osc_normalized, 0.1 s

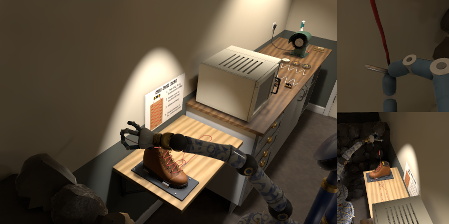R 758 321 1253, 95 31 -4, -30 95 2, 62, tips 0 -100 134, 9 -2 130, -9 0 130. Base. Camera 121 1125 2038, 38 -75 -54, -87 -48 5

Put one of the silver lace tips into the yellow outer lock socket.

[0.005, 0.031, -0.060, -0.005, 0.009, 0.001, 0.34, 0.000, 0.000, 0.000, 0.000, 0.000, 0.000, 0.000, 0.000, 0.000, 0.000, 0.000, 0.000]
